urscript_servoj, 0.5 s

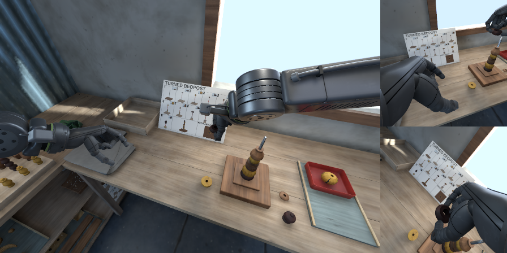R joints 129 41 -111 130 77 -67 99, 446 -71 1138, 1 18 -98, 100 -4 0, 19, tips 14 16 90, 14 58 91, 5 37 60, -8 34 54, -18 33 48. L joints 88 90 -80 136 106 -45 39, 386 191 1118, -17 -59 -79, -96 27 0, 33, tips 13 -8 105, 13 -71 105, 5 -36 63, -8 -33 55, -18 -32 50. Torso joints 757. Base. Head 0 42. Camera 138 -1 1434, 74 0 -67, 0 -100 0
servoj([2.2431, 0.7078, -1.9400, 2.2685, 1.3378, -1.1723, 1.7298]) # right
rq_move(195) # right
set_thumb([0.014, 0.016, 0.090]) # right
set_index([0.014, 0.058, 0.091]) # right
set_middle([0.005, 0.037, 0.060]) # right
set_ring([-0.008, 0.034, 0.054]) # right
set_little([-0.018, 0.033, 0.048]) # right
servoj([1.5285, 1.5764, -1.3961, 2.3663, 1.8423, -0.7878, 0.6805]) # left
rq_move(149) # left
set_thumb([0.013, -0.008, 0.105]) # left
set_index([0.013, -0.071, 0.105]) # left
set_middle([0.005, -0.036, 0.063]) # left
set_ring([-0.008, -0.033, 0.055]) # left
set_little([-0.018, -0.032, 0.050]) # left
set_torso([0.757])
set_base([0.000, 0.000, 0.0000])
set_head([-0.0013, 0.7324])

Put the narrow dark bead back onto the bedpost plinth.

servoj([2.2433, 0.7039, -1.9394, 2.2671, 1.3384, -1.1738, 1.7314]) # right
rq_move(200) # right
set_thumb([0.014, 0.017, 0.090]) # right
set_index([0.014, 0.057, 0.091]) # right
servoj([1.5280, 1.5791, -1.3966, 2.3656, 1.8449, -0.7865, 0.6763]) # left
set_thumb([0.012, -0.007, 0.105]) # left
set_index([0.012, -0.072, 0.105]) # left
set_middle([0.005, -0.037, 0.062]) # left
set_base([-0.011, -0.070, -0.2249])
